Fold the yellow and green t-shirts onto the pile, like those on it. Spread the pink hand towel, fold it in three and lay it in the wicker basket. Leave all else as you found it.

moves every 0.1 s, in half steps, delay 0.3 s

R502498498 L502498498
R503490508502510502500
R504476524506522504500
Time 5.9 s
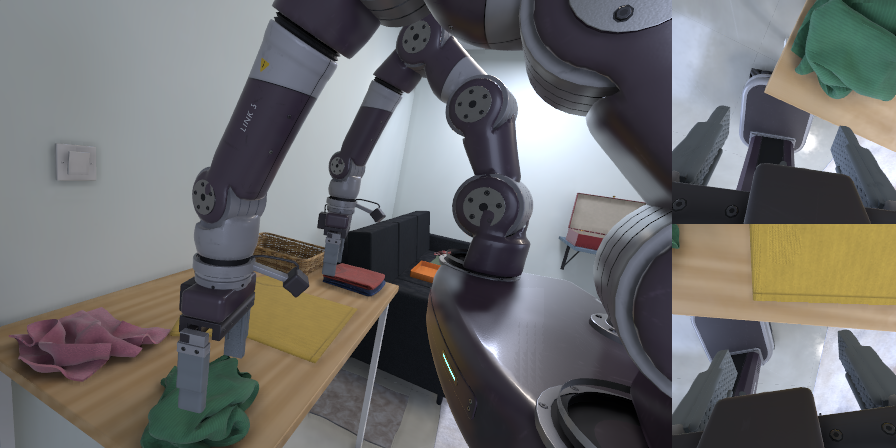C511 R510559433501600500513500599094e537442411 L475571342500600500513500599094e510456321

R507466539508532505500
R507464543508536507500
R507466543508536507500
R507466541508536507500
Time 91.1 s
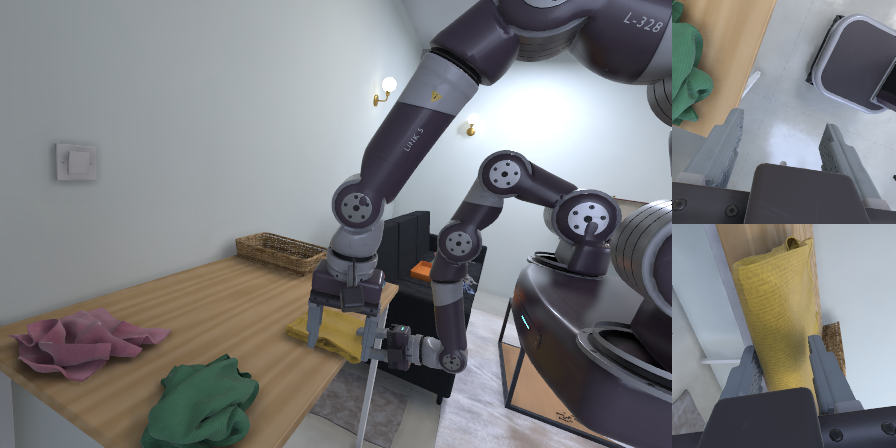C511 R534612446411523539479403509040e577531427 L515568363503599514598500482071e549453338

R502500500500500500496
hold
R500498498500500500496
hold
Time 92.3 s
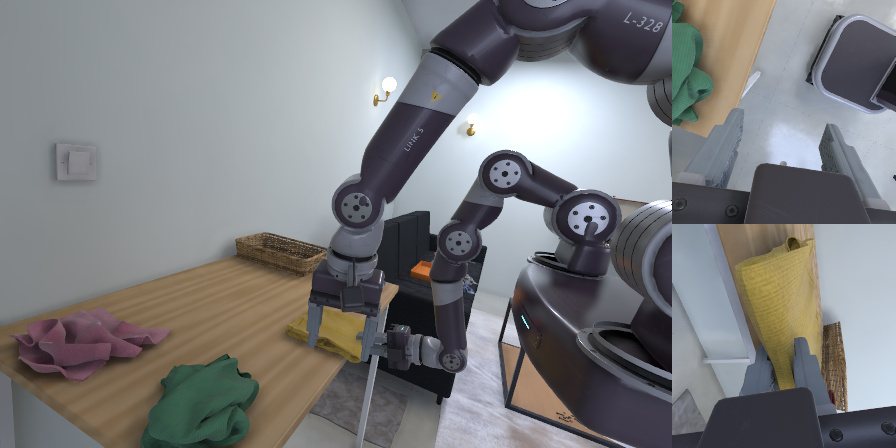C511 R534612446411523539479403509016e577531427 L515568363503599514598500482071e549453338

R502500498500500500497
R502500500
R502498500500500500497
hold
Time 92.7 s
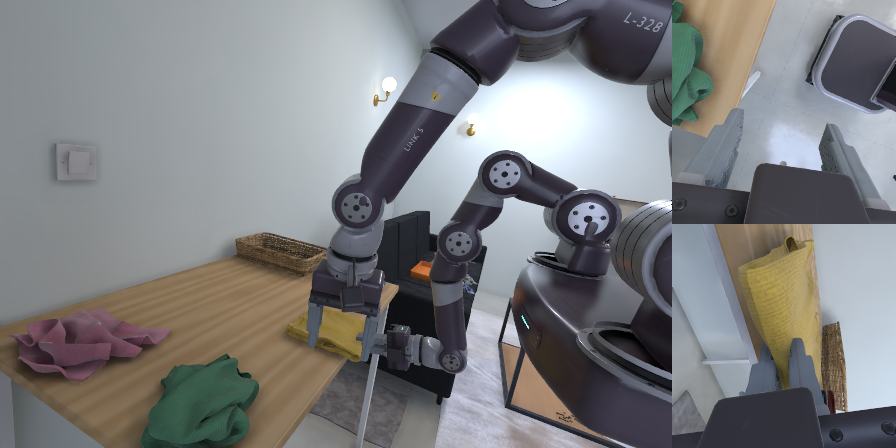C511 R534612446411522539480403509012e577531427 L515568363503599514598500482071e549453338

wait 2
R502500498500500500497
R502500498500500500506
R502498500500500500506
hold
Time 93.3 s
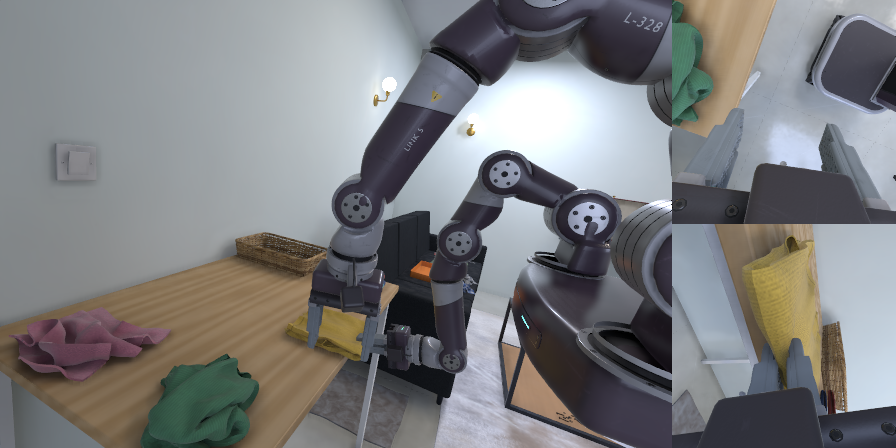C511 R534612446411522539480403509010e577531427 L515568363503599514598500482071e549453338

hold
hold
hold
R502490496
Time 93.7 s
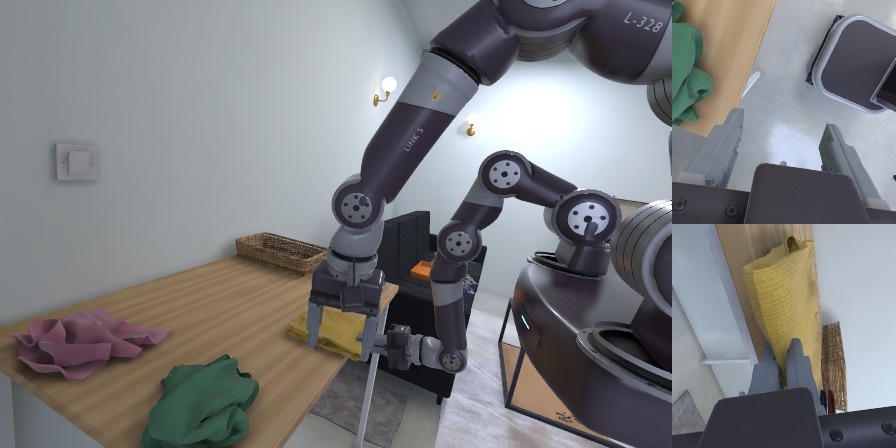C511 R534612446411523539479403509010e578531427 L515568363503599514598500482071e549453338

R504478496500500498500
R502464498497500492500
R498454500493500483500
R494446502490500475500
R490442503488500471500
R483436507486500469500
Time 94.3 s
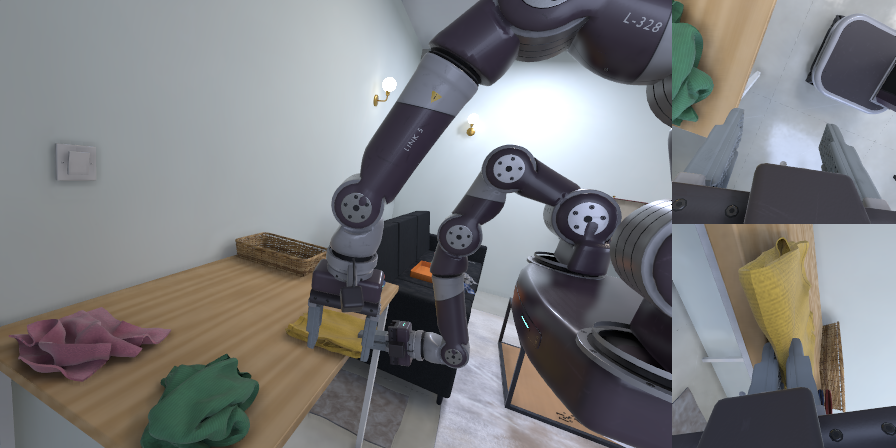C511 R535608446411525539477403510010e577525427 L514568363503599514598500482071e549453338

R477434508484500467500
R473432510482500465500
R471432512484500465500
R467432516485498463500
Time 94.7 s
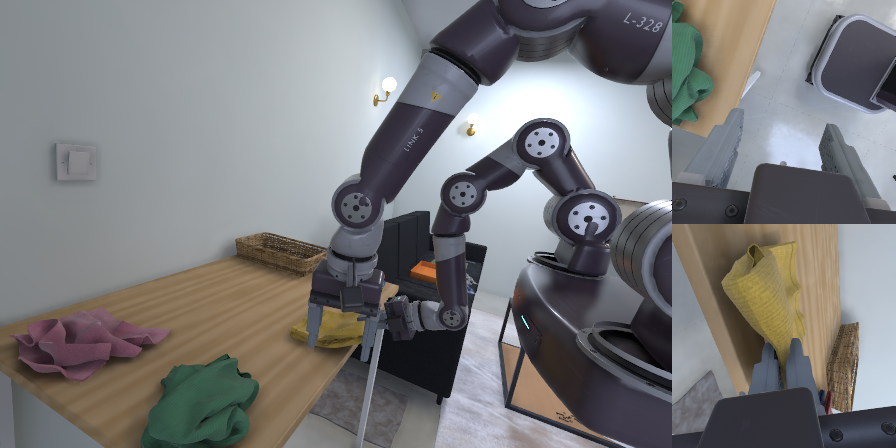C511 R532596447418545536458411518010e574502428 L515568363503599514598500482071e549453338

R461434515485498463500
R459434517483500463500
R459436517482502465500
R461436517484500465500
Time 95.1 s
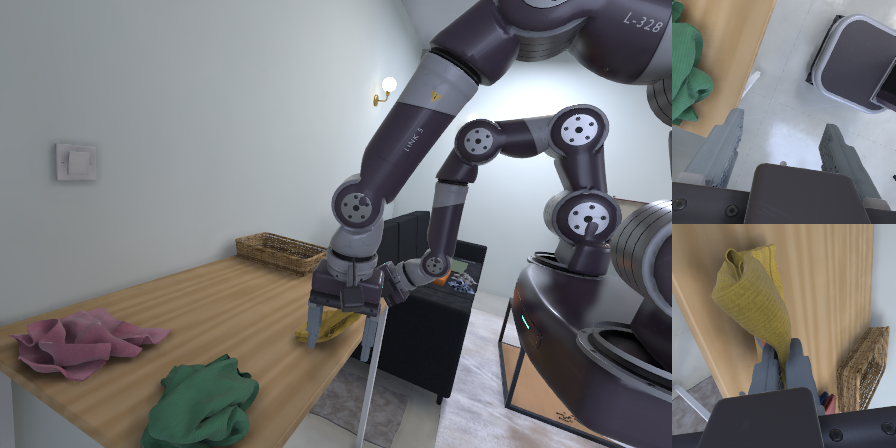C511 R526581450435570528435429527010e577470427 L515568363503599514598500482071e549453338

R465436514484500465500
R469436512484500465500
R477438508484500465500
R486438505484500465500
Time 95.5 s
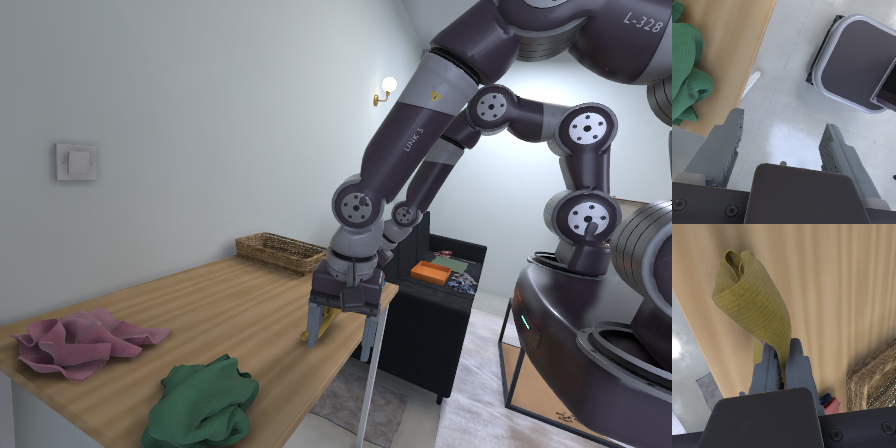C511 R517568453455587519420451534009e578459426 L515568363503599514598500482071e549453338

R496438502486500467500
R504440498486500471500
R508448495488500473500
R508466497493500483500
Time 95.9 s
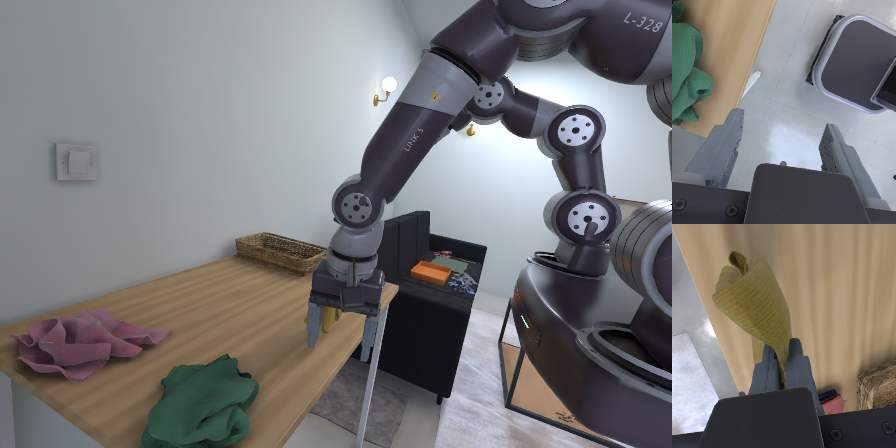C511 R513555455479597509411477539009e575456428 L514568363503599514598500482071e549453338

hold
hold
R502500498
Re490492505
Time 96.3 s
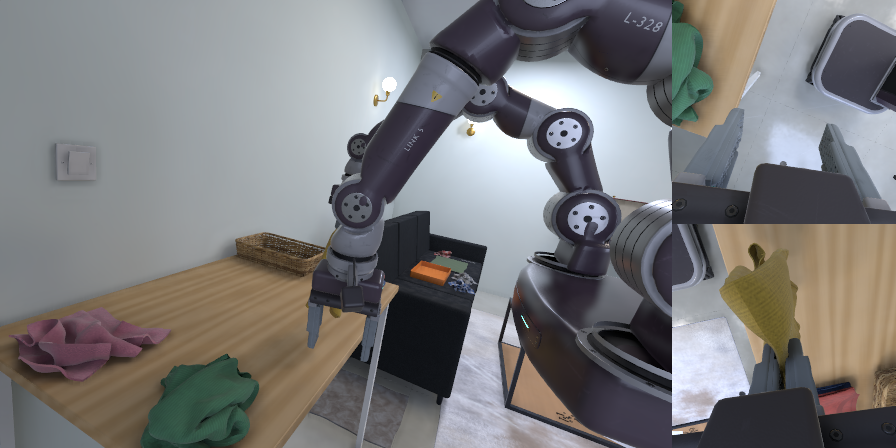C511 R514547455493600503408492540009e573455428 L515568363503599514598500482071e549453338

hold
hold
hold
hold
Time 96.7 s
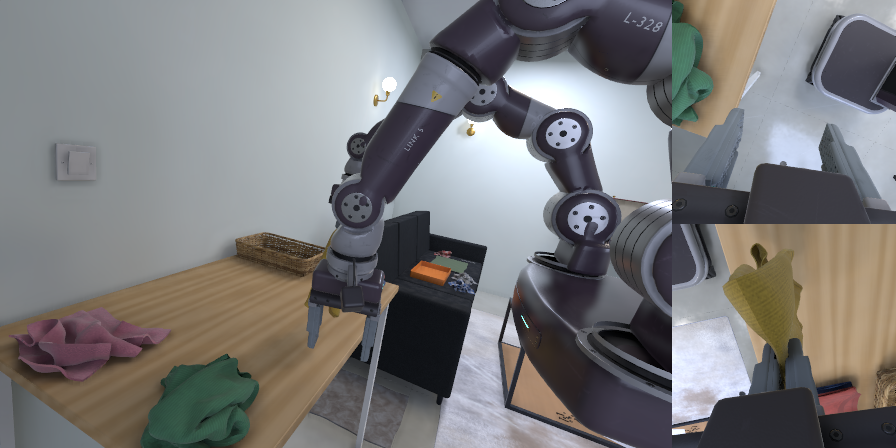C511 R514547455493600503408493540009e573455429 L515568363503599514598500482071e549453338

hold
hold
hold
hold
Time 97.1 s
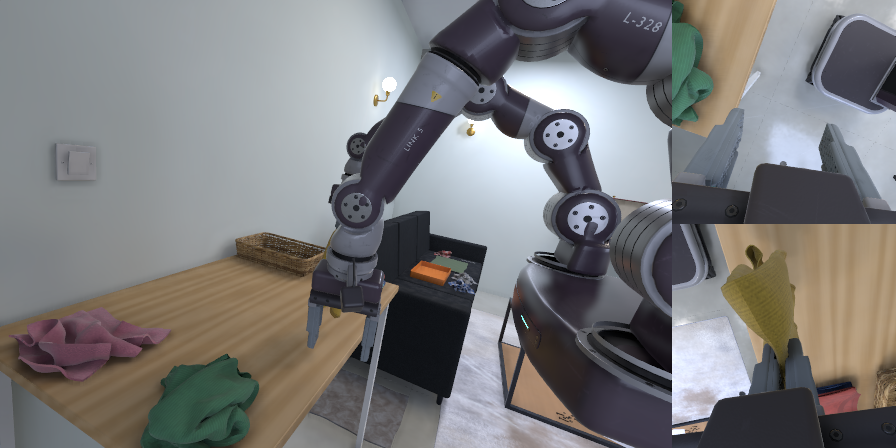C511 R514547455493600503408493540009e573455429 L515568363503599514598500482071e549453338

hold
hold
hold
hold
